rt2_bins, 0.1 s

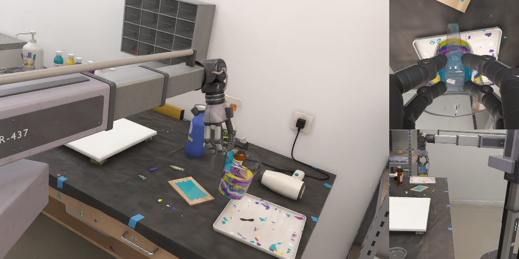R 487 678 206, 30 -13 -95, 44 90 2, 13, tips 19 -14 145, 18 15 146, -18 18 146, -18 -17 146. Camera 416 -352 691, -2 92 -39, 98 9 16

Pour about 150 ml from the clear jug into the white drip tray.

0 137 128 126 133 135 122 255 128 128 128 128 128 128 128 128 128 128 128 128
